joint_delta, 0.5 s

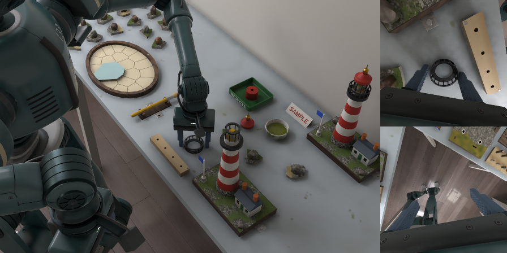R joints -6 123 19 118 -56 83 -146, 347 -332 1176, 0 0 -100, 0 -100 0, 110. L joints 62 56 -98 113 -118 68 -16, 355 238 817, 0 0 -100, -98 -19 0, 64. Torso joints 460. Base. Camera 583 -626 1850, -18 66 -73, 97 26 -1

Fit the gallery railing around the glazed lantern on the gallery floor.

L512508507516512515500487 B500500500
